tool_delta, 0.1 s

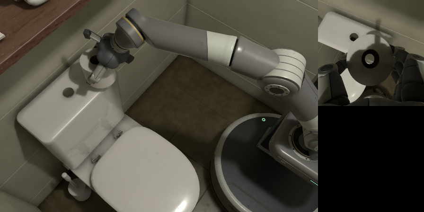R -202 861 599, -51 84 16, 30 0 95, 96, tips 0 -63 176, 30 49 178, 0 56 178, -30 54 178. Camera 1765, 1 89 46, 100 -1 0

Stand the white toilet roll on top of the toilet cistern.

R529503533501502498485t500508500i500494500m500496500r500494500
